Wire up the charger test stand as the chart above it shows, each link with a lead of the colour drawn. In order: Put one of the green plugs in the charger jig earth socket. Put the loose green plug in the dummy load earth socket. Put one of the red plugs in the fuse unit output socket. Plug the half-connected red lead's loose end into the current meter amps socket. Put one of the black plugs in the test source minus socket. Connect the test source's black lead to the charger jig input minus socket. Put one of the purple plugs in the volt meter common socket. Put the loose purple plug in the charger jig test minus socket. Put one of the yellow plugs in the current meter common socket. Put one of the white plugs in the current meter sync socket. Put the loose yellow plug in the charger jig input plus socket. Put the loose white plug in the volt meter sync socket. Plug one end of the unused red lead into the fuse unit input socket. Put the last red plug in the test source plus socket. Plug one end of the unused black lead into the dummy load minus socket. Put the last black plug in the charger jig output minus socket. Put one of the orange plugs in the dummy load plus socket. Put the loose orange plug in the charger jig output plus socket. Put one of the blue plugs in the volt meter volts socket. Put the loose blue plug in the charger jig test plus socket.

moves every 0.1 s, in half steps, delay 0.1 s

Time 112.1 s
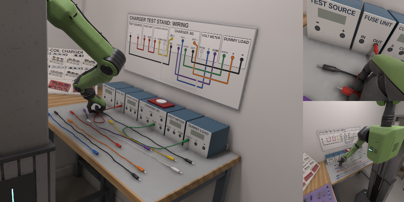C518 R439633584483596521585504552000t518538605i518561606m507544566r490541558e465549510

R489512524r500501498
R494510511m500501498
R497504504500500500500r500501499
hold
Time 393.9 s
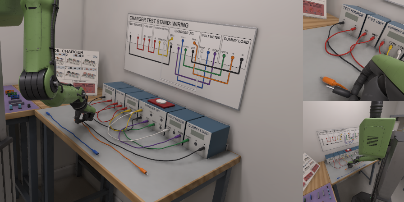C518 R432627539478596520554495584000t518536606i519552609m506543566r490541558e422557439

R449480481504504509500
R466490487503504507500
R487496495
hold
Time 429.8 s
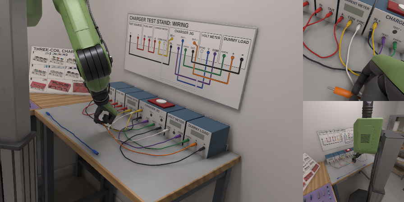C518 R460622527470595504580523555000t518536606i519553608m507544565r490542558e464539444

R555486538500558500500t501505498i501496498r500501499
R557490542506558501500i501495498m500500499r500501498
R561494541510558500500t500506497i501494497
R563496540512558500500t500507497i501493496m500501498
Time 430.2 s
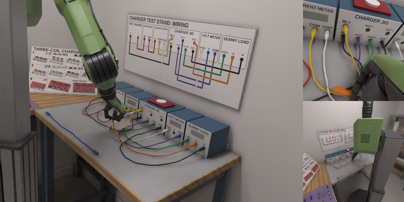C518 R471620535474595518596523519000t518537606i519553608m507544564r490543557e467542452

R566498528513558499500t501508496i502492496
R568498518509558496500
R573496503504558493500t500506497i500495497
R573494491500558490500t500504498i497497498
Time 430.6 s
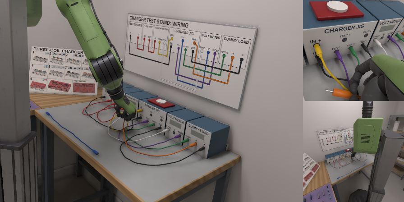C518 R485619540487594532596521480000t517537606i523552608m507545563r490543556e471544459

R574490479497558485500m500499501
R572488470495556483500m500499502r500499501
R569486465493554482500
R567486463492552480500
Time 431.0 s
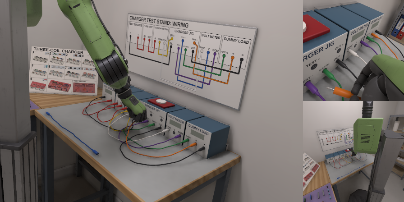C518 R501618534510595531582510444000t516537606i519552608m507544564r490542557e474544465

R561492470492546482500
R557500481493536486500
R547508498496524491500
R537512510499512496500r500500501
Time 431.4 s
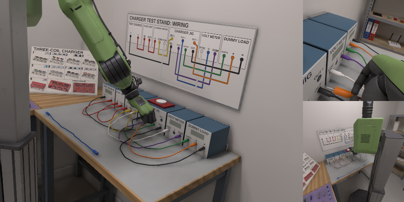C518 R513617530526594521565499424000t516537606i519552608m507544565r490542557e475546471

R520508510
hold
hold
R498498500500500500500
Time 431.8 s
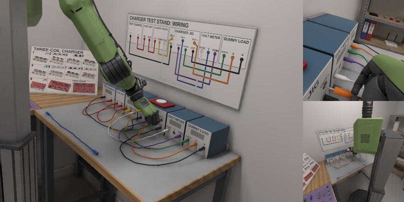C518 R516619531527594521564499423000t516537606i519552608m507544565r490542558e475546474

R500500500498502500500
R500500500487510501500
R500498500479516504500
R501498504483512505500
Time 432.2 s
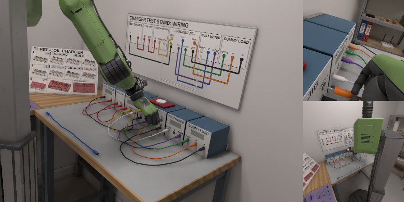C518 R516619531527595512559494419000t516537606i519552608m507544565r490542558e474548478

R503498505
R505500503498502500500
R507498504
R507498506500500500500
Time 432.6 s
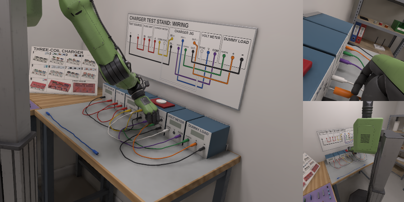C518 R517618531527596508557491418000t516537606i519552608m507544565r490542558e474549482

R505500505
hold
hold
hold
R507498508498502502500
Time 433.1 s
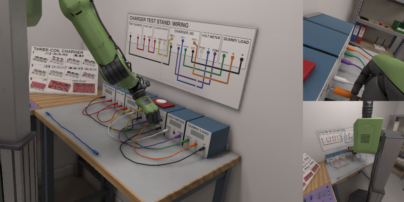C518 R517618532527596508557491418000t516537606i519553608m507544565r490542558e474549482

R512496513496502501500
R513496517496502501500
R515496517t502505498i501494497r500500499
R517498518t503506498m500500499r500501498
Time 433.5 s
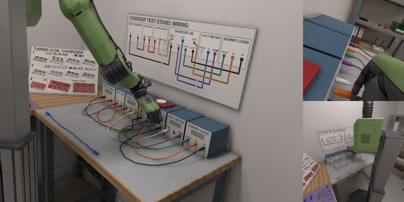C518 R519618533526596505556490418000t515537606i519553608m507544565r490542558e474549486

R519496518t503507497i501493496
R518496520i502492495m500501498
R518498522t505508496i502491494
hold
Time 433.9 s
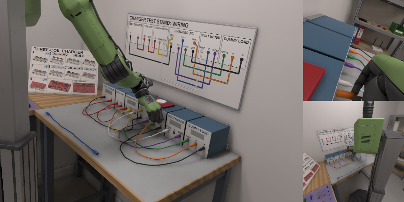C518 R520618534526597505555489417000t512538606i519554609m507545563r490543556e474549487

hold
R506500511
R499502506
R497502504
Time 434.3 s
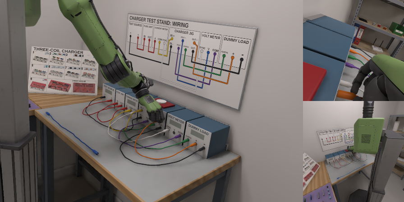C518 R520618534526596505556490418000t512538606i521554609m507545563r490543556e474549486

hold
R501500506
hold
hold
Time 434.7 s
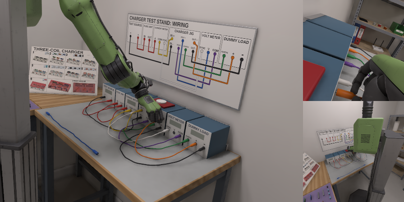C518 R519618534526596505556490418000t513537606i521554609m507545563r490543556e474549486

R502500509
R502500511
R507498514
R512496519
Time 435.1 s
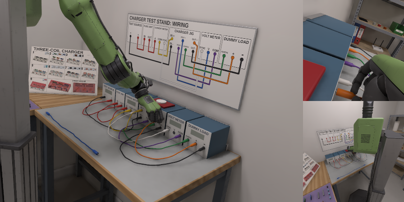C518 R519618534525597505556490417000t513537606i521554609m507545563r490543556e474549486

R516496522
R516496522502498500500
R514498519
hold
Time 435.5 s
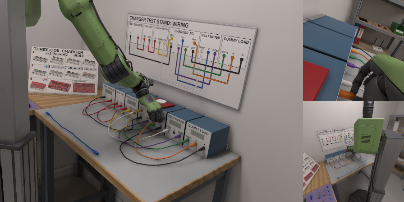C518 R520618535525597505556490418000t512537606i521554609m507545563r490543556e474549488

hold
R507498514
R506498511
R497500504
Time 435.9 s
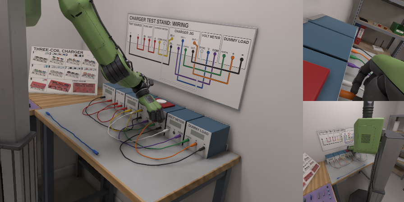C518 R520618535525597505556490418000t512537606i521554609m507545563r490543556e474549487

R491502496
R491502496500500500500
hold
Rt503507497i500491495
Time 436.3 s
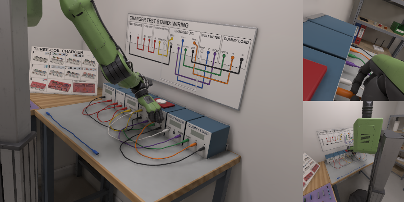C518 R519618534526596506556490418000t516537606i521554609m507545563r490543556e474549486

Rt503508496
Ri500491494
Rt502505497i500495495m500499503r500499502
Rt501499499i499503498m500498507r500499505
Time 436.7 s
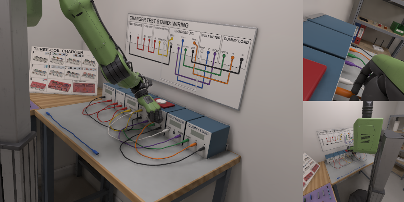C518 R519618534525597506556490418000t516537606i519553608m507545563r490543557e474549486

Rt501495501i499509499r500497507
Rt501494502i499509500m499499508r500498507
Rt501494502r500499505
Rt500498500m500500504r500500503
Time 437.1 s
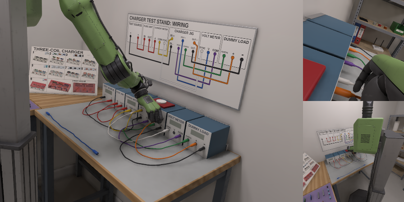C518 R519618534526597506556490418006t518532607i518562607m506543573r490540565e474549486

hold
R496496499
R484472501498498498500
R464450505496494499500
R435452527498486510500
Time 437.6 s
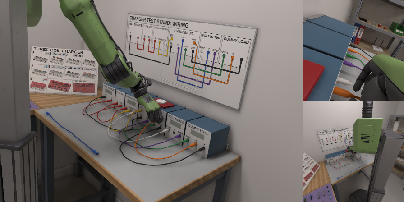C518 R517614534526596505557489418007t517531607i518563607m507543574r490540566e475549484

R411470553499478522500
R401486575500474529500
R403492584501472533500
R406494591504470531500
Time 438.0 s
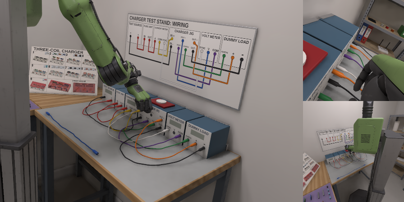C518 R499609545510599508569498428007t517531607i518563607m507543574r490540566e468553489

R409492593506470532500
R414486599506470530500
R418482601506470528500
R423478607505470526500
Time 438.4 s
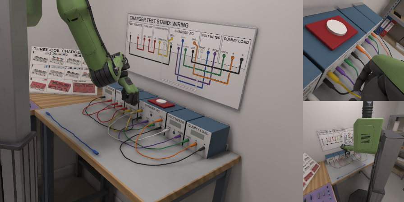C518 R480606565487599511582517445007t517531607i518563607m507543574r490540566e458558502

R428476610505470526500
R438470614503472523500
R443466615504476521500
R453460619500480520500
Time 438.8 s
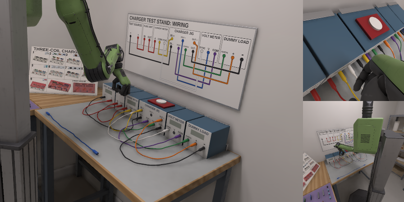C518 R466601587468594509587533463007t517531607i518563607m507543574r490540566e450556522

R461458619496482520500
R469458608490480518500
R473464588486478520500
R474472556479470520500
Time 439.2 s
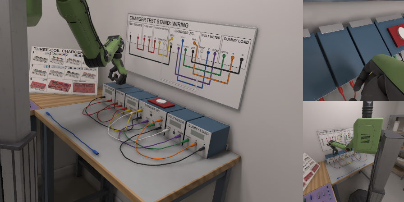C518 R458592610454589499586544473007t517531607i518563607m507543574r490540566e445543546

R474484527475462523500
R474500499475456523500
R473510482476454526500
R472518468476452526500
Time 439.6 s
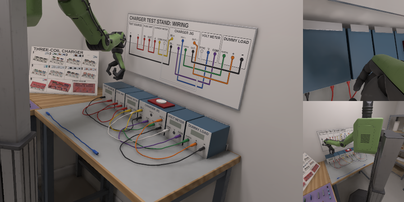C518 R452590613445578470583554488007t517531607i518563607m507543574r490540566e443531558

R474518460478452526500
R475524454480452527500
R478526450482450529500
R478526448481450531500
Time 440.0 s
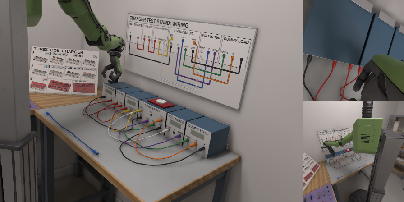C518 R447593603447560440572569505007t517531607i518563607m507543574r490540566e441529560

R478526446483452531500
R480526447483452531500
R483526445485454534500
R483526445484454536500
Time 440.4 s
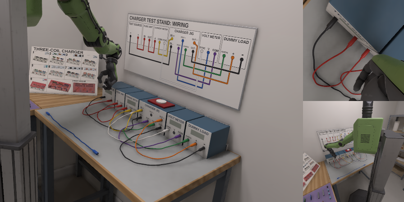C518 R443598592460541418551584518007t517531607i518563607m507543574r490540566e439531559

R483528443486454536500
R485526444486454538500
R487528442486456538500
R489526445488458538500
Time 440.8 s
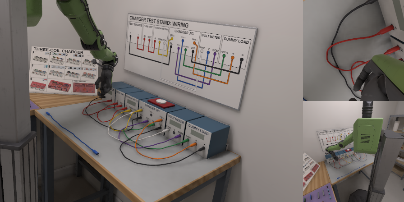C518 R441603580481524405520596520007t517531607i518563607m507543574r490540566e437535556

R491526447488460538500
R491522453491466535500
R492518461492472529500
R495512476494484517500
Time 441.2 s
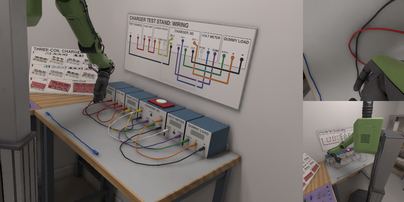C518 R440607569502514401491599514007t517531607i518563607m507543574r490540566e435539553

hold
hold
R502500500500500500500
hold
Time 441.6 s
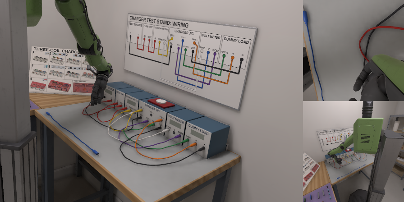C518 R440608567506512401485598511007t517531607i518563607m507543574r490540566e435539553

R500500500
hold
hold
B499500501
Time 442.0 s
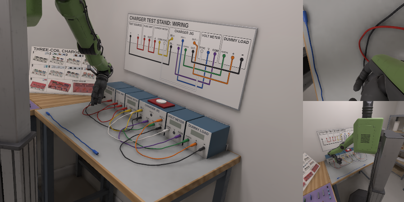C518 R440608567506513401485598511007t517531607i518563607m507543574r490540566e435538554

B493500507
B481500518
B466499531
R495496493 B453498543
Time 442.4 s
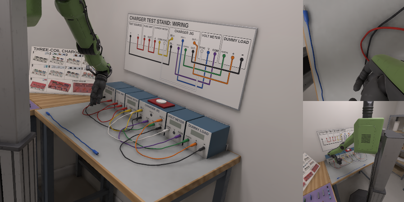C518 R437609565509512401484598511007t517531607i518563607m507543574r490540566e431538549

B444497552
B438497556
B435497558
B436497557
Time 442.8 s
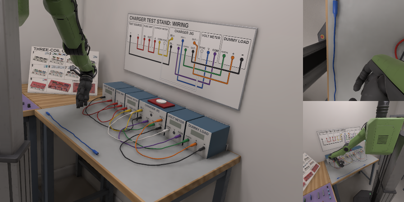C518 R423608548524512404483598509007t517531607i518563607m507543574r490540566e419538531

B440497555
B448497548
B459498538
B473499524
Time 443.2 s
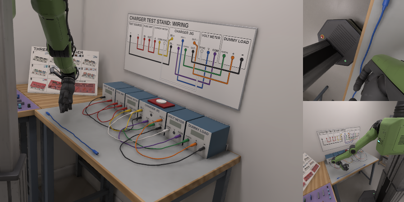C518 R412608530538513408482598506007t517531607i518563607m507543574r490540566e411539514

B486499510
R503502507500500500500 B497500498
B501500485
B501500472
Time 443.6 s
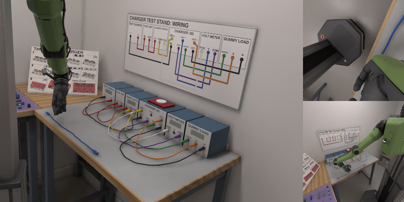C518 R411608526540513409482598506007t517531607i518563607m507543574r490540566e413540510

R502500500 B500500460
B500500449
B500500439
B500500431
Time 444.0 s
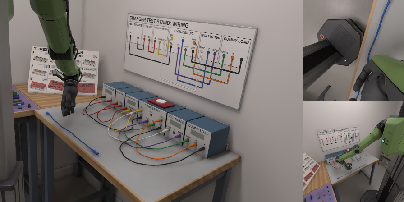C518 R424608522529513405483598508007t517531607i518563607m507543574r490540566e424539506

R500500500 B500500425
B500500420
B500499418
B500499418
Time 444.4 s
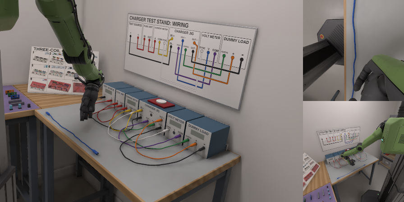C518 R445608512508513401485598511007t517531607i518563607m507543574r490540566e442540496

R500500500 B499499420
B499499424
B500499431
B500499439
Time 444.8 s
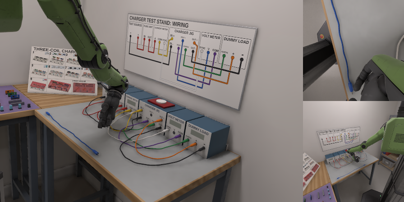C518 R464608497486513402488598515007t517531607i518563607m507543574r490540566e457539482

B500499449
R498500502 B500499460
B500499472
B500499485
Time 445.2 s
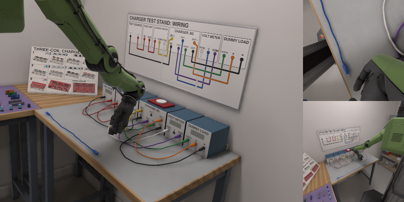C518 R474608486472513405490598516007t517531607i518563607m507543574r490540566e464539473

R498498502
hold
hold
R500500500
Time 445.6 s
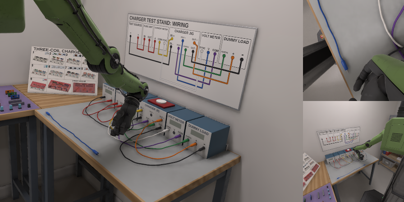C518 R475608484471513405490598516007t517531607i518563607m507543574r490540566e465540472

hold
hold
hold
R494502499504490509500 B500500500
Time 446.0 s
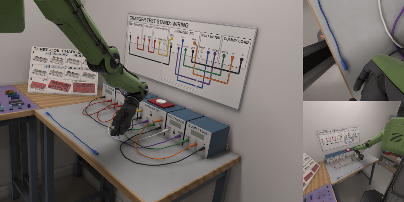C518 R474608484471513405490598516007t517531607i518563607m507543574r490540566e465539473

R488504500508478520500
R482506498512468531500
R482506500515464536500
R480508500517460538500
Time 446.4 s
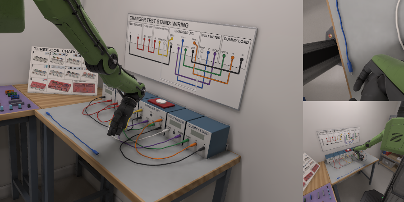C518 R472609484487516402468593520007t517531607i518563607m507543574r490540566e462540473

R480510500517460538500
R480510498517460538500
R480510498514462540500
R482510500514462540500
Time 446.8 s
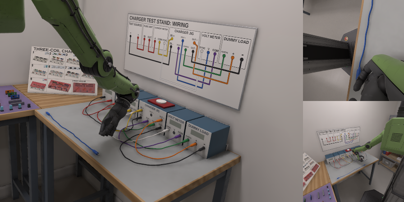C518 R469612484508527404439578517007t517531607i518563607m507543574r490540566e458543472

R484512501514462540500
R482514500516460540500
R482512500516460540500
R482512500516462540500
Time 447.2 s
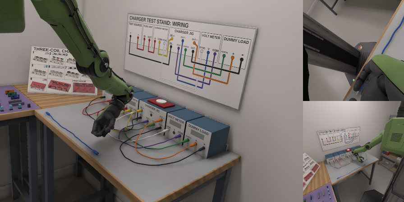C518 R466615484524542413417555504007t517531607i518563607m507543574r490540566e455544473

R482514500514462540500
R482516500514462542500
R483514503516462540500
R483514503516462540500
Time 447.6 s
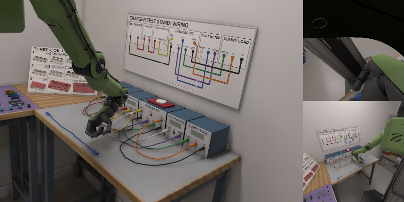C518 R463619485531559426406530484007t517531607i518563607m507543574r490540566e452545473

R482516500516462542500
R481516502516462542500
R481516502516464540500
R481516502516464540500
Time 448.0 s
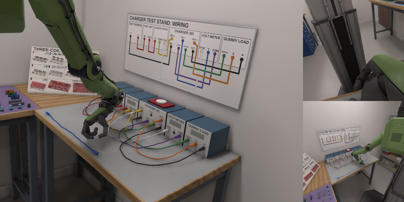C518 R459622486529576442408506461007t517531607i518563607m507543574r490540566e449546472

R484514501516464540500
R483514503515468538500
R485512501512472533500
R487510501511478527500
